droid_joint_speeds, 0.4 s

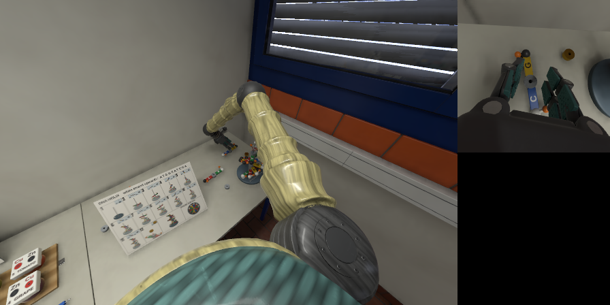R joints 102 36 20 67 -83 -66 -42, 789 -670 74, -22 -60 -77, -93 36 -1, 46. Torso joints 786. Base. Head -42 43. Camera 112 -57 840, 54 -49 -68, -67 -74 0

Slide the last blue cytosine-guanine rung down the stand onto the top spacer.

[-0.13, 0.00, 0.04, -0.09, -0.03, 0.06, 0.00, 0.59, 0.000, 0.000, 0.000, 0.000, 0.00, 0.00]
